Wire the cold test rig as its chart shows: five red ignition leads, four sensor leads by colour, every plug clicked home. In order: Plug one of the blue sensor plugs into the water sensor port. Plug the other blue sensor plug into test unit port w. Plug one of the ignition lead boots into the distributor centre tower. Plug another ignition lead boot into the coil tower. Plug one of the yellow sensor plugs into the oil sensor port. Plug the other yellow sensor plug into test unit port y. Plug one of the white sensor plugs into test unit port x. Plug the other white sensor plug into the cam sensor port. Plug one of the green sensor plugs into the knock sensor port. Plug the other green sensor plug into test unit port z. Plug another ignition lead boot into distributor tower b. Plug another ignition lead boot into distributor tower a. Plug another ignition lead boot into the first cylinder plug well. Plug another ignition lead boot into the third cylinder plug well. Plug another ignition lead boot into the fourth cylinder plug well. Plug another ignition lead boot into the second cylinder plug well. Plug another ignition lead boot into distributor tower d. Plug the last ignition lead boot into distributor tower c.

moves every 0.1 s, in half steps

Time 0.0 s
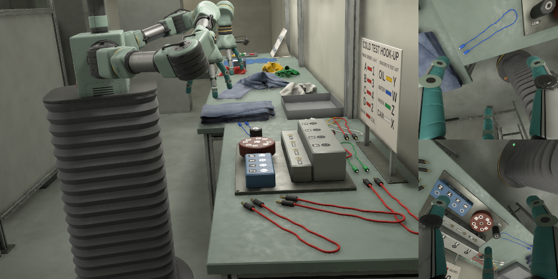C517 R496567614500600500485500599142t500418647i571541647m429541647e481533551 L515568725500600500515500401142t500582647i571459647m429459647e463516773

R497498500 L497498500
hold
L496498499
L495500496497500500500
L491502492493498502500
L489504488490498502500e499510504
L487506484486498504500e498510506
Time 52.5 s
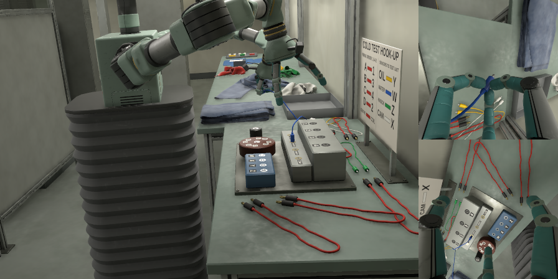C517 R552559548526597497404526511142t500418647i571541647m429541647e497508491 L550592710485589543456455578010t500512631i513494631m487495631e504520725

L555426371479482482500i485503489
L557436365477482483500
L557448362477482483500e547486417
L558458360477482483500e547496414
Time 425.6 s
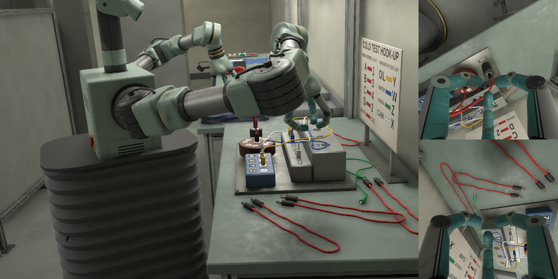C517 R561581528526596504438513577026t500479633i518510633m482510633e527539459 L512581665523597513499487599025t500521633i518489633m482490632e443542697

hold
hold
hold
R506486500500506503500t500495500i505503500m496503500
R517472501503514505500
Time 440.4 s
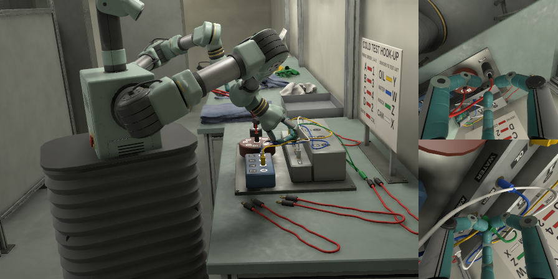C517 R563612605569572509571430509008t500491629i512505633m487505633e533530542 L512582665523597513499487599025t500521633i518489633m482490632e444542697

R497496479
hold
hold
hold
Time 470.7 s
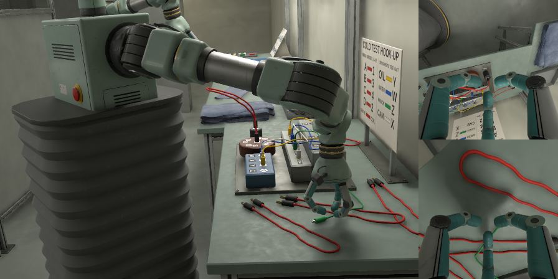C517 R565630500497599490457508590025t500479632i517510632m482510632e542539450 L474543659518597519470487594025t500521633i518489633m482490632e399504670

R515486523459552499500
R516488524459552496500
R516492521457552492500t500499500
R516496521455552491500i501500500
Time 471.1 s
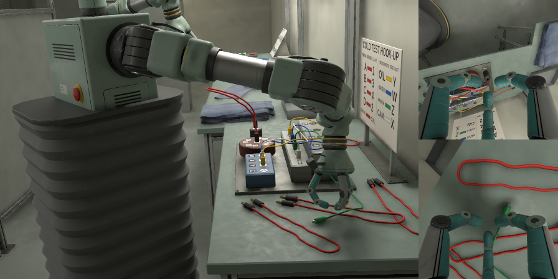C517 R568627503490594467488532594025t500479633i517511632m482511632e548541464 L474544659518597519470487594025t500521633i518489633m482490632e399504670

R514500520455550488500
R513502519456546487500
R511504515463538487500
R507504511472528490500
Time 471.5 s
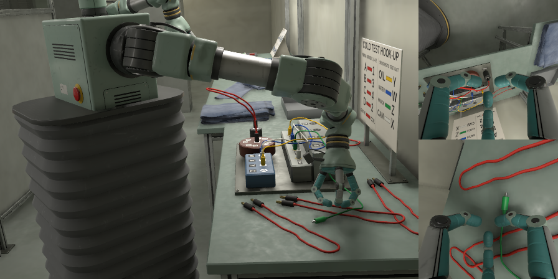C517 R571628506485584449515553583026t500479632i518510632m482511632e551542481 L474544659518597519470487594025t500521633i518489633m482490632e399504670

R502502504482518493500
hold
R498498499
hold
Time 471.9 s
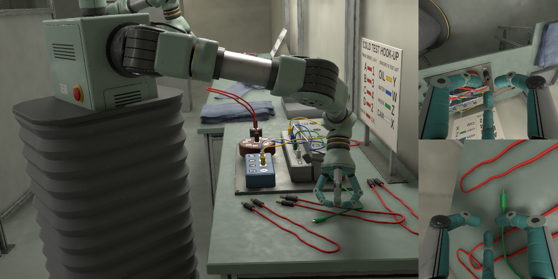C517 R571628506483581443523559577026t500479632i518510632m482511632e552543487 L474543659518597519470487594025t500521633i518489633m482490632e399504670

L498498499
hold
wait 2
R498500499
hold
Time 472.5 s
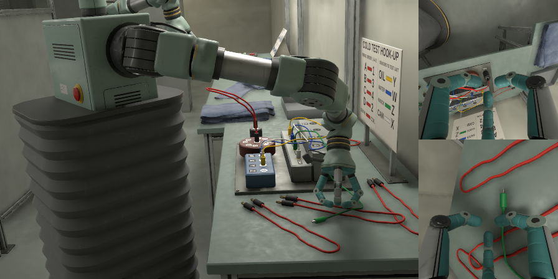C517 R571629506483581443523559577026t500479632i518510632m482511632e552543487 L474544659518597519470487594025t500521633i518489633m482490632e399504670

hold
hold
hold
R487502497516510490500t500495500i504503500m496502500
R477506493533520483500
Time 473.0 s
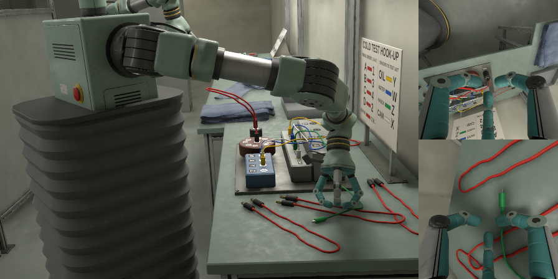C517 R571629507484583447526556579030t500476632i520512632m480512632e552543486 L474544660518597519470487594025t500521633i518489633m482490632e399504670

R468510488546528476500i504502500
R463510487550532475500
R461510488550532475500
R461510490550532475500
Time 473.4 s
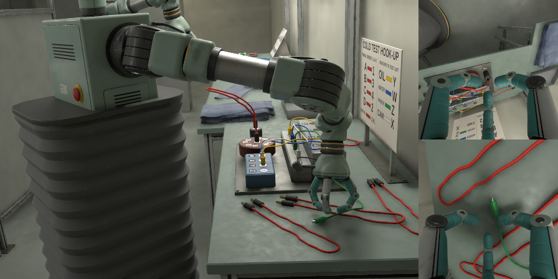C517 R566631506489595470543532584036t500474632i523513632m478513632e548541466 L474543659518597519470487594025t500521633i518489633m482490632e399504670

R461510490550532475500
R464512493549532476500
R474518494535522483500
R484526497522512490500
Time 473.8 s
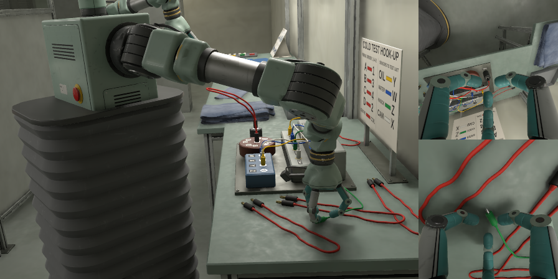C517 R561635505499600498561502580036t500474632i523513632m478513632e541540449 L474543659518597519470487594025t500521633i518489633m482490632e399504670

R493528499508504496500
R497524500t500505500i496498500m503498500
R497516503t500513500i490494500m510494500
R495508506i490494500
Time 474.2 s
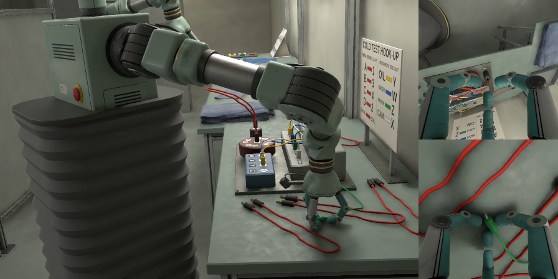C517 R560638505500600500562500579027t500479633i519511633m481511632e540542449 L474544659518597519470487594025t500521633i518489633m482490632e399504670

R494502508t500510500i490494500m510494500
R492502506t500497499i498499498m502500498
Rt500500496i494497494m506498494
R495502503t500504494i490494491m511496491
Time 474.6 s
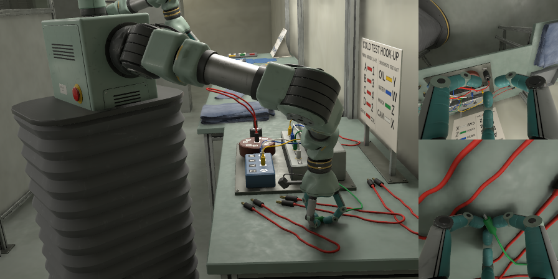C517 R560639506500600500561500579017t500484632i515508632m485507632e541543449 L474544659518597519470487594025t500521633i518489633m482490632e399504670

R497490500
R494478500t500503498i492496495m508498496
R477474509500506500500t500500501i492498497m505501499e504486501
R460478516500512500500
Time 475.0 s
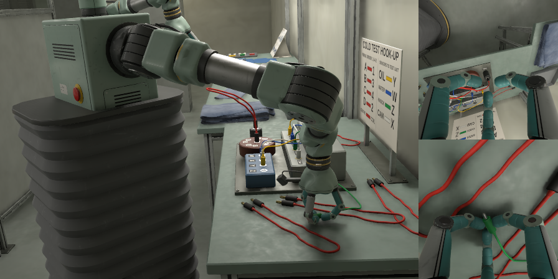C517 R559637507500600500562500579014t500486629i516506631m487505630e541542449 L474544659518597519470487594025t500521633i518489633m482490632e399504670

R456496518500514500500i492498496m505501498
R466510516500512500500i494498497m504501498
R479514509i498499499m501500499
R490508505500504500500t500499500i501500500m499500500
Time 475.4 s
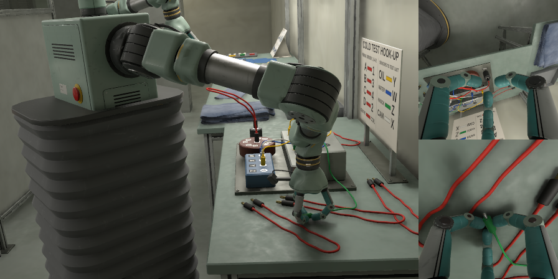C517 R553638510500600500567500574016t500485630i516507632m486505631e541542450 L474544659518597519470487594025t500521633i518489633m482490632e399504670

Rt500498500i502501500m498501500
Rt500496500i502502500m497502500
R498498499t500495500i503502500m496503500
Rt500494501i504503500m494505501
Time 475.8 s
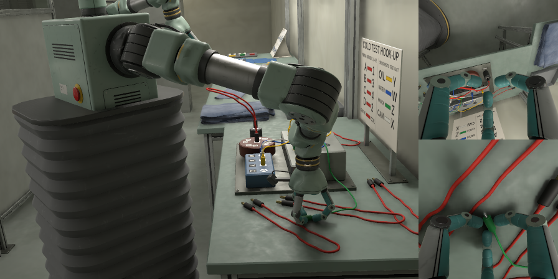C517 R553638510500600500568500574022t500481631i519509632m483507631e541542450 L474544659518597519470487594025t500521633i518489633m482490632e399504670

Rt500495501i503503500
Rt500496501i502503500m497504501
Rt500498501
R497494500
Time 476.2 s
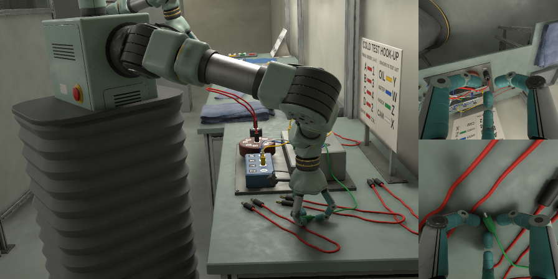C517 R553638510500600500568500574033t500476632i522512632m479512632e541542450 L474544659518597519470487594025t500521633i518489633m482490632e399504670

R498478499t500499501
R498460499t500503501i497498501m503498501
R501454498499504504500t500503499i497499499m502499499
R504458498495510512500t500503500i498499500m502499500
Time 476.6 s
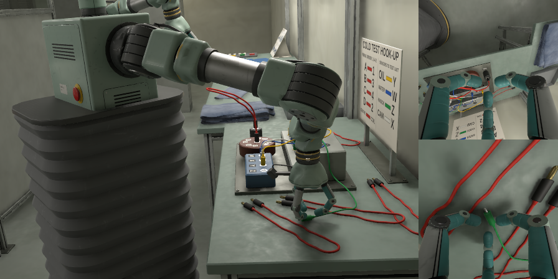C517 R553634509500600500568500573029t500478633i520511633m481511632e541540449 L474544659518597519470487594025t500521633i518489633m482490632e399504670

R513466498491520523500t500502499i496498498m503498498
R518470497486530532500t500505497i492496496m508496496
R527476496483536538500t500500499i498499500m501499500
R528480498481538541500t500503499i495497498m505497498
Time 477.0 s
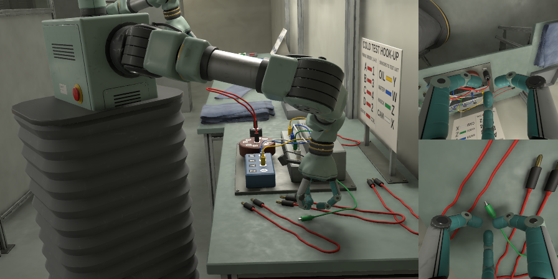C517 R556629509481598494577519561020t500481631i515509630m485509630e544538453 L474544659518597519470487594025t500521633i518489633m482490632e399504670

R529488496478538542500t500498502i504502503m496502503
R529492496474536540500
R528496495471536541500
R527500496470534538500
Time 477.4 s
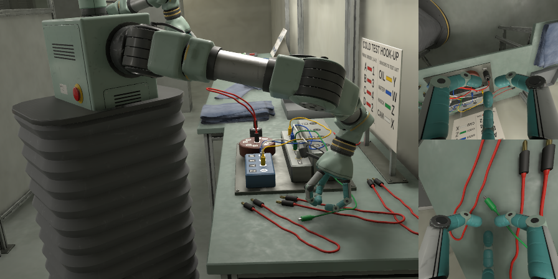C517 R560628508457589486580544539025t500479632i518510633m482510632e548540464 L474544659518597519470487594025t500521633i518489633m482490632e399504670

R520502498476528532500
R513506500481520523500
R506504500488512514500
hold
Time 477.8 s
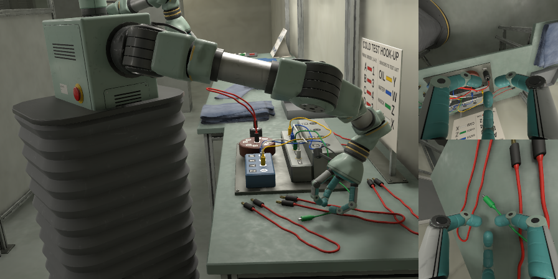C517 R563629508445582483578558526026t500479632i518510633m482510633e550544476 L474544659518597519470487594025t500521633i518489633m482490632e399504670

hold
hold
hold
hold
R478506505500504500500
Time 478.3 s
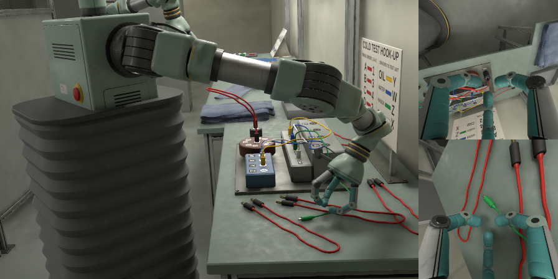C517 R563629508444581483577559524026t500479632i518510633m482510633e550544477 L474544659518597519470487594025t500521633i518489633m482490632e399504670

R457516511500510500500
R439524514500514500500
R437528515500514500500
R453528510500510500500
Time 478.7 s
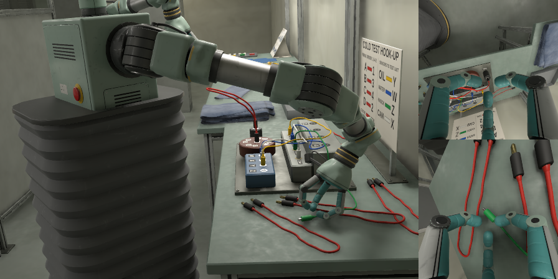C517 R554633510443581487579559519026t500479632i518510633m482510633e549545474 L474544659518597519470487594025t500521633i518489633m482490632e399504670

R471528504
R486522501
R494516500t500505500i496498500m504498500
R497508500i491495500m509495500
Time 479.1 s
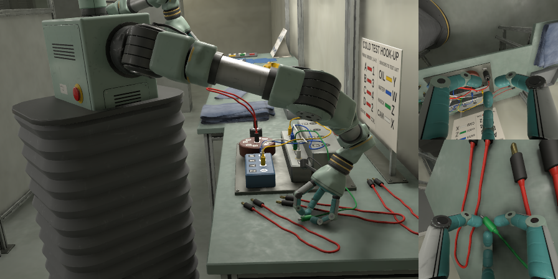C517 R552637511443581487579559518022t500482632i517509633m483509633e548548474 L474544659518597519470487594025t500521633i518489633m482490632e399504670

R498506499t500505500i495498500m505498500
R497506497t500504501i495498500m505498500
R497506497i499501500m500501500
R495508496t500500499i496499498m504500498
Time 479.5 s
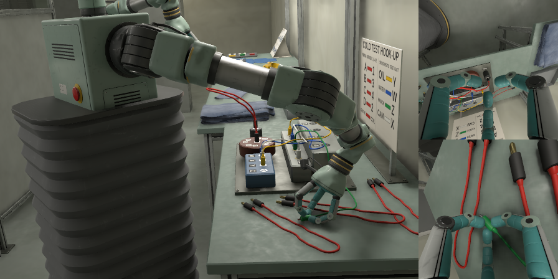C517 R552637511443581488579558518014t500485633i513506633m487506633e548548474 L474544659518597519470487594025t500521633i518489633m482490632e399504670

R495510496t500502498i494498496m506498496
hold
Rm505500498
R495500496i495500498
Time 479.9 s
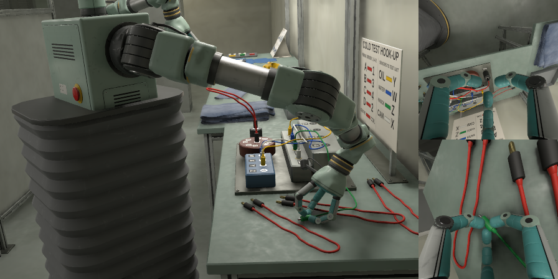C517 R552637511443581488579558518012t500485631i513505632m487504632e548548474 L474544660518597519470487594025t500521633i518489633m482490632e399504670

R495488496
R495476496
R495464496i494499497m506499497
R497454497t500501499i493498496m507498496
